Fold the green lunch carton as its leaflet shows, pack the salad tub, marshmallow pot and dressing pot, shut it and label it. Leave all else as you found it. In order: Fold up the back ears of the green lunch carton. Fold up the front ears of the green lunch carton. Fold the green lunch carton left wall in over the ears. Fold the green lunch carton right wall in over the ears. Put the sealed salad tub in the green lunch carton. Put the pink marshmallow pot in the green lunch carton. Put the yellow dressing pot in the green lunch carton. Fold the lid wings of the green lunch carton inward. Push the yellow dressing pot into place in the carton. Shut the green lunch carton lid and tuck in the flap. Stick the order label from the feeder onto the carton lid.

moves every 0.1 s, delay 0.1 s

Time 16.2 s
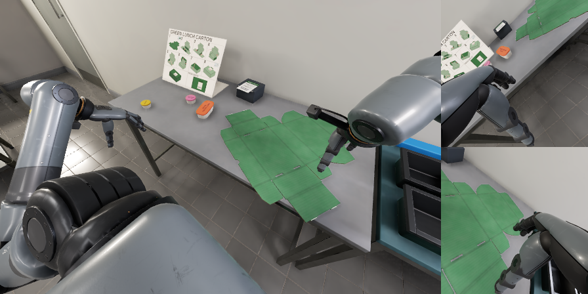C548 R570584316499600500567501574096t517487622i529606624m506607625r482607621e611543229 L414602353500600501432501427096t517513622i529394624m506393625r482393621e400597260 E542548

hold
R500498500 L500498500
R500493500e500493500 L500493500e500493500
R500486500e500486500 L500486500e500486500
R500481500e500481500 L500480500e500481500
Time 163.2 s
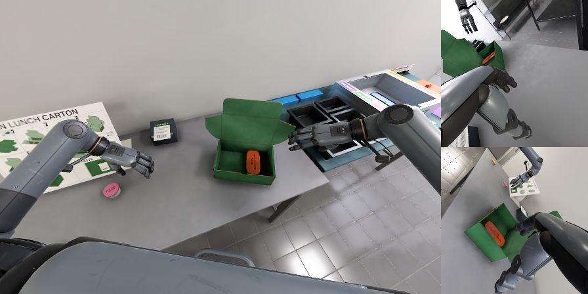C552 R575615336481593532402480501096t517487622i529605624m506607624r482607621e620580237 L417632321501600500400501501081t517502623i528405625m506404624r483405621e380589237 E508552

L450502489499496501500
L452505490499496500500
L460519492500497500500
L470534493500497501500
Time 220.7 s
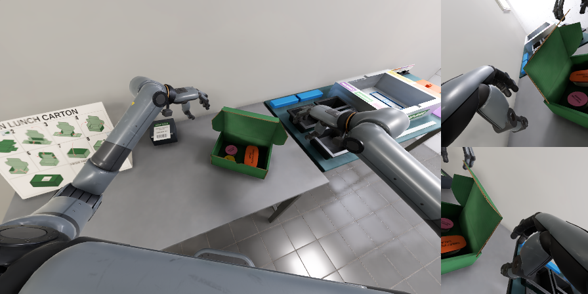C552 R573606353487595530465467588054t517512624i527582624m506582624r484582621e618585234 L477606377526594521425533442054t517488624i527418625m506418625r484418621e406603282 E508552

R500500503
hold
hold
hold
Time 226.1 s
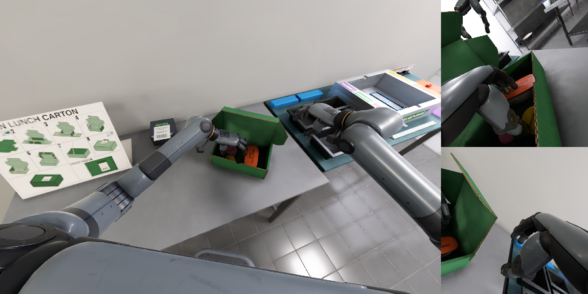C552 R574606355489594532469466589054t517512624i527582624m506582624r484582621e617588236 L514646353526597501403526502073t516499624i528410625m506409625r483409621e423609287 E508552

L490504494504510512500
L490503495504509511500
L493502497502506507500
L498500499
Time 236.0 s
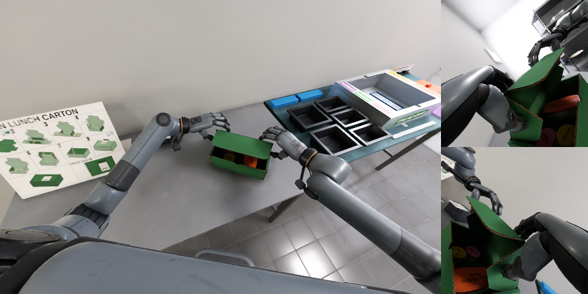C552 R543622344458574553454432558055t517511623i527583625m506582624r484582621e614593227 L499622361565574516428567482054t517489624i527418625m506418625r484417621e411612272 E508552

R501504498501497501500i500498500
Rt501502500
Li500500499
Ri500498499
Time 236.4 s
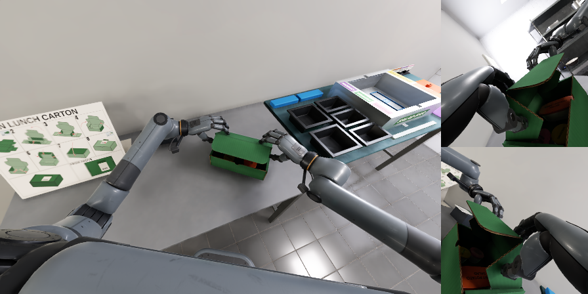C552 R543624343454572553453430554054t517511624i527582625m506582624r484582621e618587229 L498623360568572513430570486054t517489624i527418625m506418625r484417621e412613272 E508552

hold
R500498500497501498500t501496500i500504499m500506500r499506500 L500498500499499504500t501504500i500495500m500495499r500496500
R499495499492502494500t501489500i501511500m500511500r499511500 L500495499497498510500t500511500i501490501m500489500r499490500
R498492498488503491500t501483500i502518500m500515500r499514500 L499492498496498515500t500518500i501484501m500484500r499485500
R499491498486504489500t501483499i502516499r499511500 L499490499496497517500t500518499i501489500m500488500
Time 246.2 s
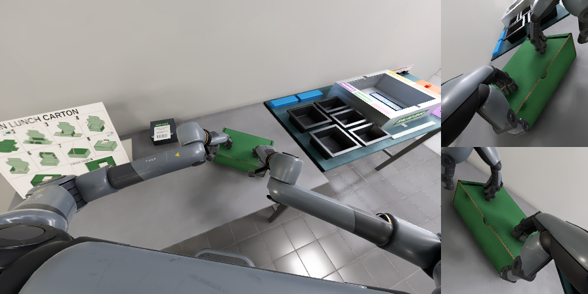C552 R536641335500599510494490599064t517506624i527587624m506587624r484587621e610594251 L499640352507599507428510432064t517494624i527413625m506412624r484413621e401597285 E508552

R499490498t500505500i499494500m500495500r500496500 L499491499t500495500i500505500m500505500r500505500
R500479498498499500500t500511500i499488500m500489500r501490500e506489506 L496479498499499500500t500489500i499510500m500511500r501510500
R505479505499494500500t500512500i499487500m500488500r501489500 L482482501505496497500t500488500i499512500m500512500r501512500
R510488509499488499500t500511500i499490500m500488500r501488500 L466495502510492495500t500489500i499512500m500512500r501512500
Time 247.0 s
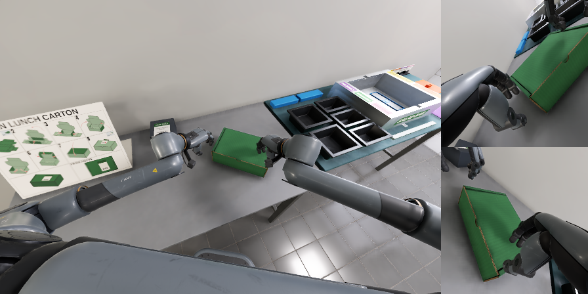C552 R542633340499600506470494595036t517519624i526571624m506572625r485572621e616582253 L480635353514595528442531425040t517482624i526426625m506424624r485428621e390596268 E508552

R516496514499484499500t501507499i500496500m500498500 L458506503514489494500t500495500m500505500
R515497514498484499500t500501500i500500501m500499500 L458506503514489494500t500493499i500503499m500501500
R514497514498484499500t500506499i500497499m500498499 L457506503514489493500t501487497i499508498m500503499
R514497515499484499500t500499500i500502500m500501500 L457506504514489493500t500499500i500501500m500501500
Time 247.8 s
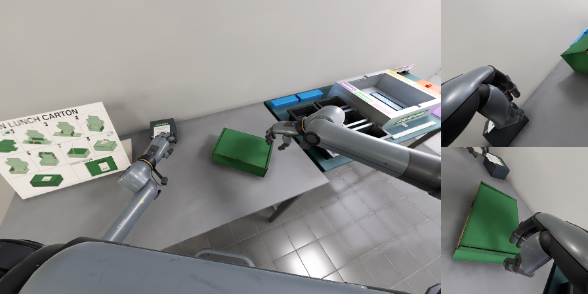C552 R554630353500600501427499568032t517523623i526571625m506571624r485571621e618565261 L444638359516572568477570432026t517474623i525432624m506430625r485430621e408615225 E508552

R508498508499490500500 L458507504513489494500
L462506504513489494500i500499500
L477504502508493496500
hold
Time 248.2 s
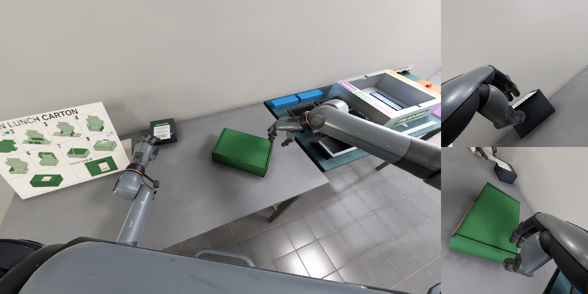C552 R557630355499600500419499559032t517523623i526571625m506571624r485571621e617564264 L426640361510556582494583444030t516477624i526430625m506430625r485430621e429622222 E508552

hold
hold
L501501508t501495500i500502500m500503500r500503500
R500500500 L502502515t501493500i500504500m500506500r500505500
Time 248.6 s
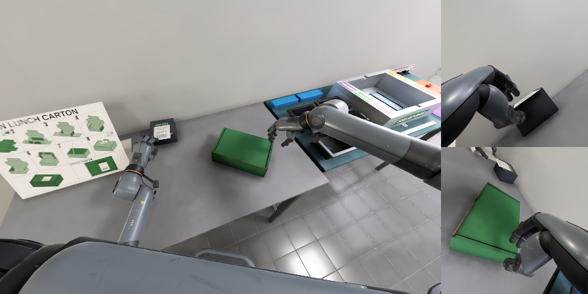C552 R557630355499600500420499559032t517523623i526571625m506571624r485571621e617564264 L426640361509556582494583444030t516477624i526430625m506430625r485430621e431622223 E508552

L502502518i500504500r500505500
L501502518t500494500i500505500m500506500r500505500
L501502518t500495500i500505500m500506500r500505500
L502502516t500495500i500505500m500506500r500505500
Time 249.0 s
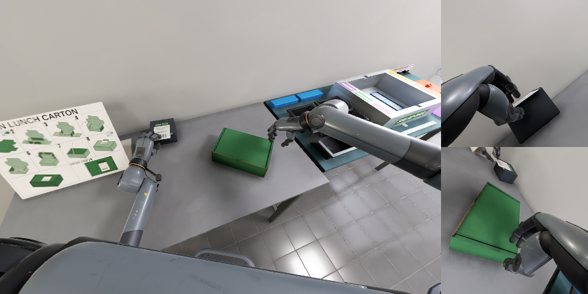C552 R557630355500600500420499559032t517523623i526571625m506571624r485571621e617564264 L426641369509556582494583444017t517469624i525435625m506437625r486436621e431624229 E508552

L502501510t500494500i500505500m500506500r500505500
Lt500494499i500505500m500506499r500505500
Lt500494499i500505500m500506499r500505500
Lt500499499i500505500m500501499r500506500
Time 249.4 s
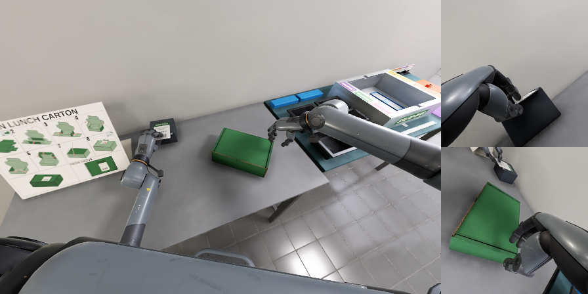C552 R557630355499600500420499559032t517523623i526571625m506571624r485571621e617564264 L427641373509556582494583444005t517463624i525441625m506442625r486442621e431624234 E508552

Li500505500r501506500
Lt500497499i500502499m500503498r500505500
Lt501491498i500503499m500504499r500502499
Lt501488497i500503498r500502499
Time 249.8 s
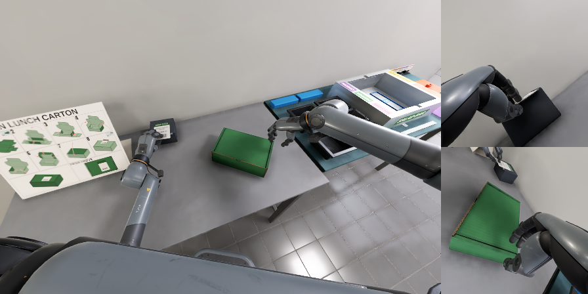C552 R557630355499600500420499559032t517523623i526571625m506571624r485571621e617564264 L427641373509556583494583445004t517464624i524444625m506443624r487447622e432624234 E508552

Li500504498m500504499r500503499
L499501500t501492497i500506498m500505498
L499497500r500503499
L500491501t501492497i499507498m500506498r500504498
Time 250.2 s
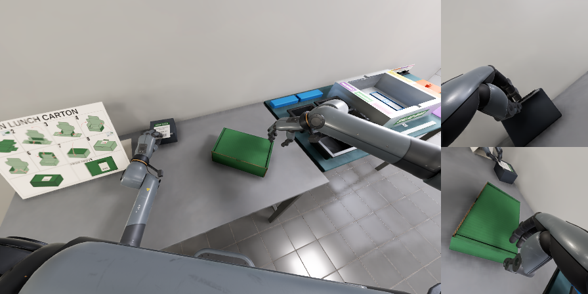C552 R557630355499600500420499559032t517523623i526571625m506571624r485571621e617564264 L427640373509556583494583445000t517459623i524443625m506443625r487447622e431624234 E508552

L499483502t501491497i499508497
L498475505m500503499r500502499
L497470510t501491497
L497467515
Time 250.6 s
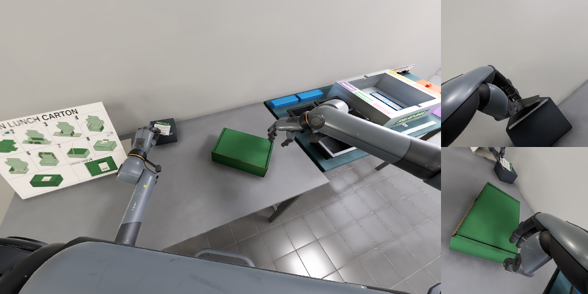C552 R557630355499600500420499559032t517523623i526571625m506571624r485571621e617564264 L426632375509556582494583444000t517457622i524446624m506447624r487450620e428624234 E508552

L496467519
L495469520m500502499
L496480513
hold
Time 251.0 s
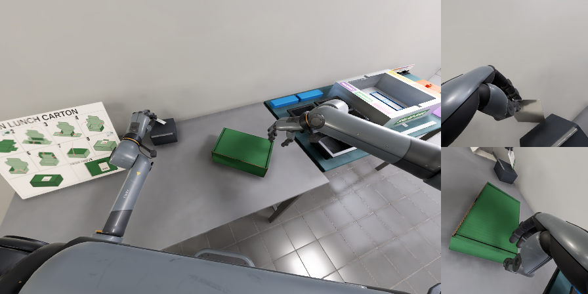C552 R557630355500600500420499559032t517523623i526571625m506571624r485571621e617564264 L425619382510556582494583444000t517456622i524446624m506447624r487450620e419622241 E508552

hold
hold
L500500500
hold
hold
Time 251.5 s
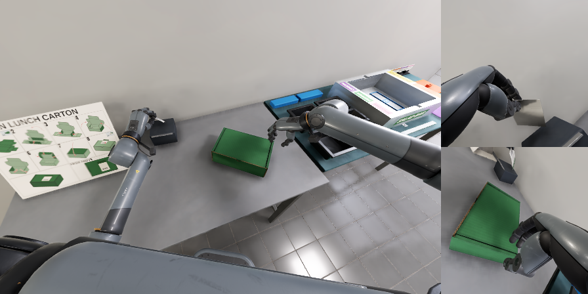C552 R557630355499600500420499559032t517523623i526571625m506571624r485571621e617564264 L425618382510556582494583444000t517456622i524446624m506447624r487450620e418621242 E508552

hold
Le506502499
hold
Le509503499
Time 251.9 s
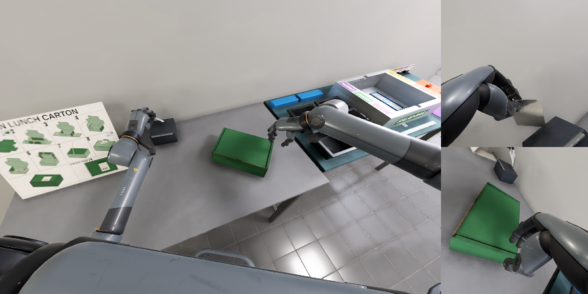C552 R557630355500600500420499559032t517523623i526571625m506571624r485571621e617564264 L424618383510556583495583445000t517456622i524446624m506447624r487450620e419622242 E508552

L501501500e512504499
Le514504500
Le515504501
Le518505502
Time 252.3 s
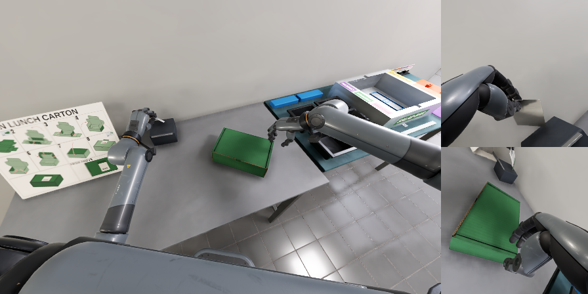C552 R557630355500600500420499559032t517523623i526571625m506571624r485571621e617564264 L425618383509556582495583445000t517456622i524446624m506447624r487450620e423623242 E508552

Le523505503
L501499500e528505505
Le533504508
L502500499500501500500e537503509
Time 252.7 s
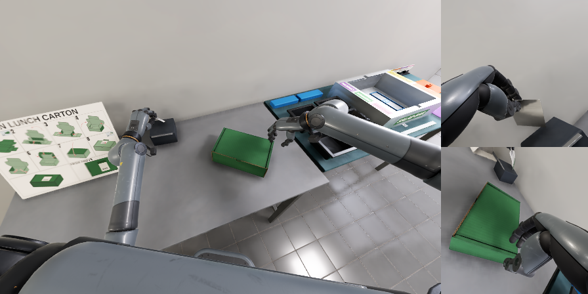C552 R557630355500600500420499559032t517523623i526571625m506571624r485571621e617564264 L425618383509556582495583444000t517456622i524446624m506447624r487450620e433625243 E508552

L515499495504503497500e514501496
L530498490509505493500e475498478
L537497488512506491500e444492473
L539498487512506489500e424482484
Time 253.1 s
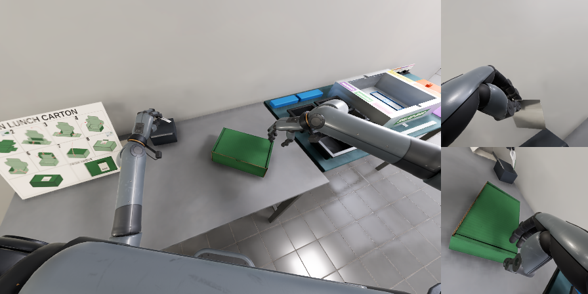C552 R557630355499600500420499559032t517523623i526571625m506571624r485571621e616564264 L434617380517547587498588453000t517456622i524446624m506447624r487450620e436625241 E508552

L539501487511506489500e422474500
L539502487511506489500e443476512
L541499488513507489500
L542498488513507490500
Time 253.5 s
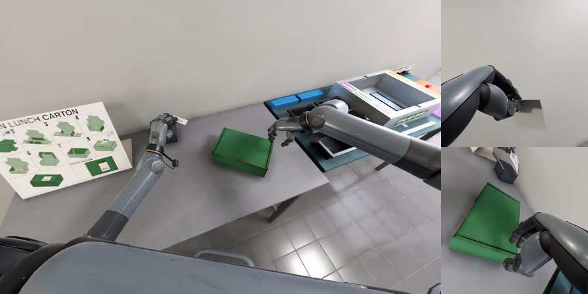C552 R557630355500600500420500559032t517523623i526571625m506571624r485571621e617564264 L452616374532527591510594468000t517456622i524446624m506447624r487450620e409617239 E508552

L544499487506506492500
L546499487498504494500
L547500487493503496500e528514488
L547501486492504497500e532513485
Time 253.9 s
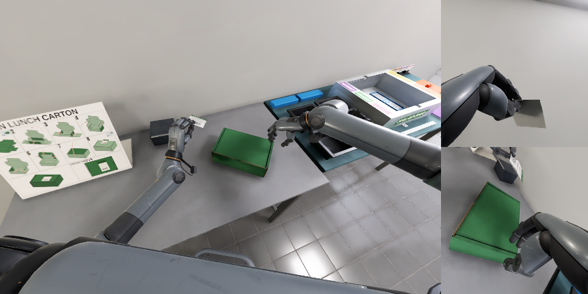C552 R557630355500600500420500559032t517523623i526571625m506571624r485571621e617564264 L472616368541519589518594472000t517456622i524446624m506447624r487450620e411619242 E508552

L546501486491504498500e540513482
L546501487491503498500t502494498i500506498e539510483
L546500487492503497500e531506490
L546500486492504497500e518503499
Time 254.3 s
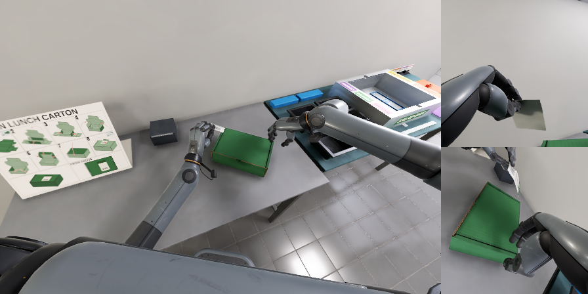C552 R557630355500600500420499559032t517523623i526571625m506571624r485571621e617564264 L492617363546529584520589459000t517457622i524446624m506447624r487450620e427624235 E508552

L546500487491504497500e502501511
L546501487491504497500e494500521
L545502487491503498500e497501524
L545503487491503498500e502501525
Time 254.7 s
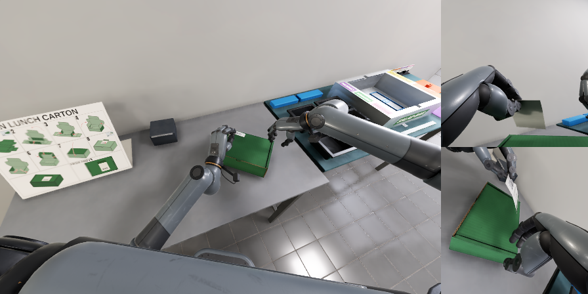C552 R557630355500600500420499559032t517523623i526571625m506571624r485571621e617564264 L513617356551537577522582447000t517457622i524446624m506447624r487450620e431625239 E508552

L533509490493503498500e505501516
L515518493496502499500e501500506
L503524495498501500500e494499505
L498526497499500501500e494499504
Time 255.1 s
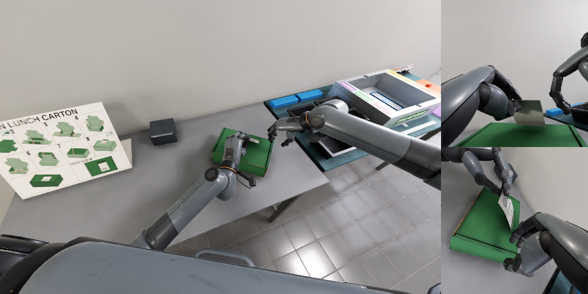C552 R557630355499600500420499559032t517523623i526571625m506571624r485571621e616564264 L524623352554543572522576439000t517457622i524446624m506447624r487450620e432625245 E508552

L498519498
L500508499
hold
hold
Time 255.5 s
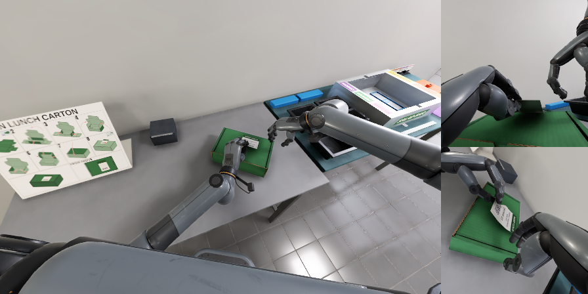C552 R557630355499600500420499559032t517523623i526571625m506571624r485571621e617564264 L524629351554543572521576439000t517457622i524446624m506447624r487450620e431625246 E508552

L499500500
hold
R495501503 L499501499
R481504512e490504516 L498503496
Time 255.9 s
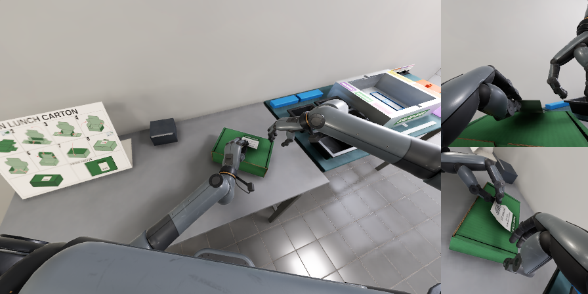C552 R557630356500600500420499560032t517523623i526571625m506571624r485571621e617564264 L524629351554543572521576438000t517457622i524446624m506447624r487450620e431625246 E508552

R468507520 L497506495499500500500
R461507523 L497509497497500501500
R465506520 L499509499495500501500
R481504511
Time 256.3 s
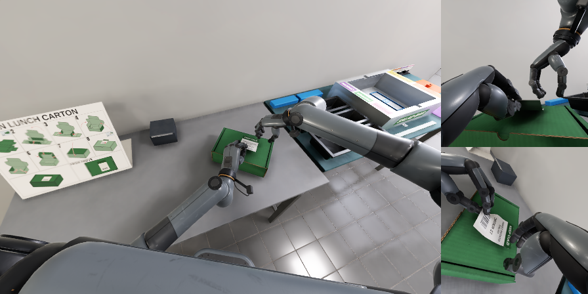C552 R543633364499600500420500559032t517523623i526571625m506571624r485571621e610568274 L523633350554546571520574436000t517457622i524446624m506447624r487450620e431625244 E508552

L500501499499500501500i500507497
hold
hold
hold
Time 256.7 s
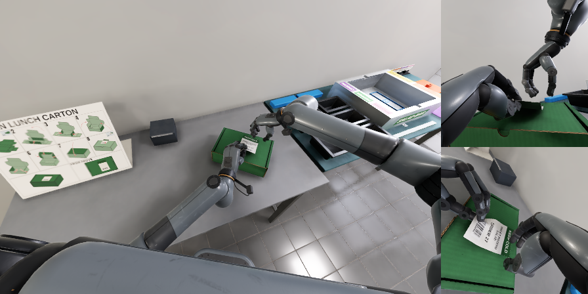C552 R540633366500600500420500559032t517523623i526571625m506571624r485571621e606570278 L523633350553548570520573435000t517457622i524447624m506446624r487450620e430625245 E508552

hold
hold
L500500500
hold
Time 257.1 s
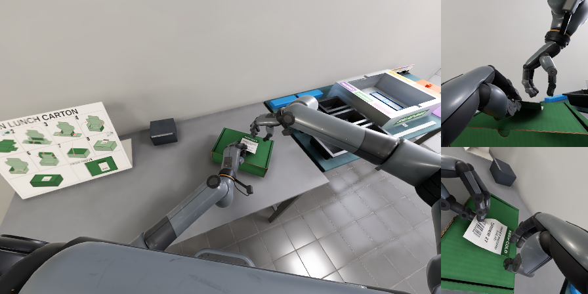C552 R540633366500600500420500559032t517523623i526571625m506571624r485571621e607570277 L523633350553548570520573435000t517457622i524447624m506446624r487450620e430625245 E508552

hold
R491502505
R483504509
R481505510 L500500501
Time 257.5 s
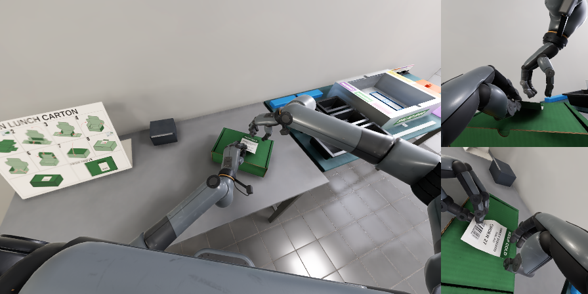C552 R538634367499600500420499560032t517523623i526571625m506571624r485571621e605570278 L523633350553548570520573435000t517457622i524447624m506446624r487450620e430625245 E508552

R484506508
R491508504
R498510502
R500509500
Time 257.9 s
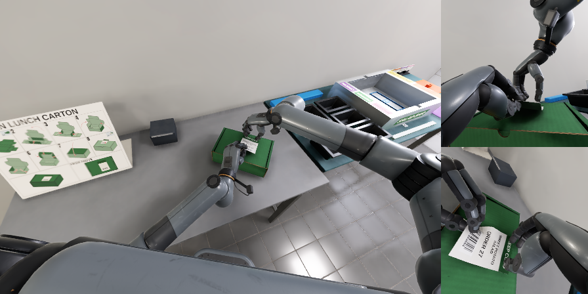C552 R533637370500600500420500559032t517523623i526571625m506571624r485571621e601573282 L523633350553548570520573435000t517457622i524447624m506446624r487450620e430625245 E508552

R500507500
R500505500
R500506500
R501506500
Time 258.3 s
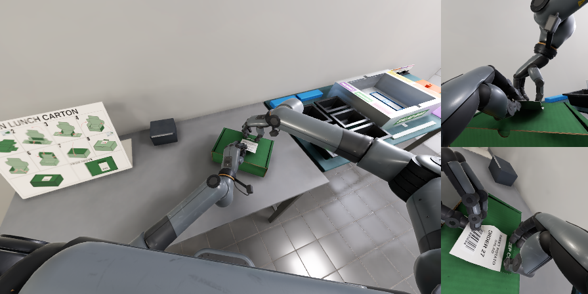C552 R532639370499600501420499559031t517523623i526570624m506571624r485571621e600574283 L523633350553548570520573435000t517457622i524447624m506446624r487450620e430625245 E508552

hold
Ri500503501
hold
Lt501495499i500505498m500502500
Rt500500501i500504501 Lt500498500i500502500m500501500
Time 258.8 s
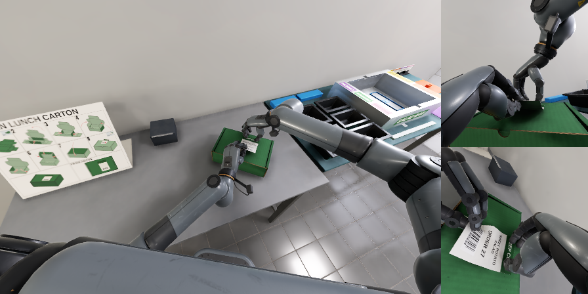C552 R532639370499600501420499559031t517522623i526569624m506571624r485571621e600574283 L523633350553548570520573435000t517457622i524446624m506446624r487450620e430625245 E508552

R501506500 Lt500501500i500499500m500499500r500499500
Lt500502500i500499500r500498500
Ri500504501 Lt500503499i500498499m500498499r500497500
Lt500503500i500497500m500497500r500497500
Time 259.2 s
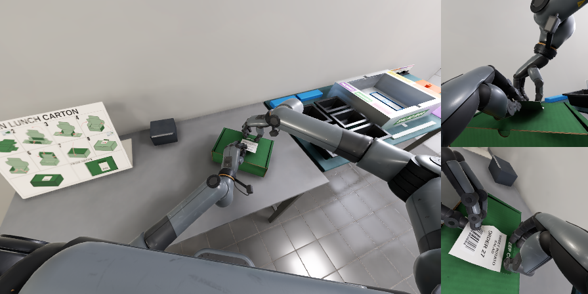C552 R532639370499600501420499559032t517523624i526571625m506571624r485571621e600574283 L523633350553548570520573435000t516458622i524445624m506445625r487450620e430625245 E508552

Rt499500500 Lt500507500i501494500m500493500r499492500
Lt501516501i501488501m500488500r499488501
Lt501525501i502484501m500489500r498483501
Lt502529500i501484501m500485500r498481501
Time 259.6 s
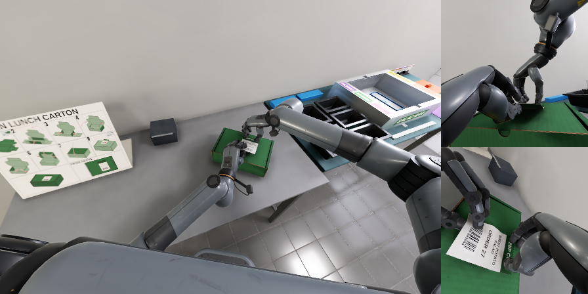C552 R532639370499600501420499559032t517523624i526571625m506571624r485571621e600574283 L523633350553548570520573435009t515464622i525439624m506439624r486442620e430625245 E508552

Ri500503500 Lt503525499m500489500
Lt502518498m500492500
hold
Rt499500499 L499505497t500510499
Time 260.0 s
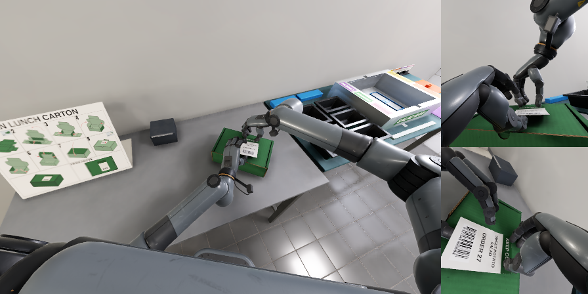C552 R532639370499600500420499559034t517522624i526573625m506571624r485571621e600574283 L523633351553547570520573435046t518487623i526424625m506424624r485424621e430625246 E508552

Ri500500499 L498507495t500508499
Ri500499500 L497508494t499507499
Rt499501500 L496508494t498507499
Rt500503500m500499500 L495507493t496508500
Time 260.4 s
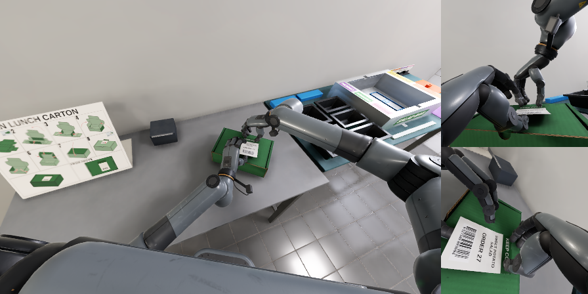C552 R532639370499600500420499560034t517521623i526573624m506571624r485571621e600574283 L522633350553547570520573435045t520485622i526423625m506423624r485423621e430625245 E508552

Rt500507499i500497499m500498499 L493505492t495508500
Rt501510498i500495499m500497499 L491504492t494509500
Rt500507499i500496500 L489502490t493509500
Rt499494502i500502501m500502501 L485502487
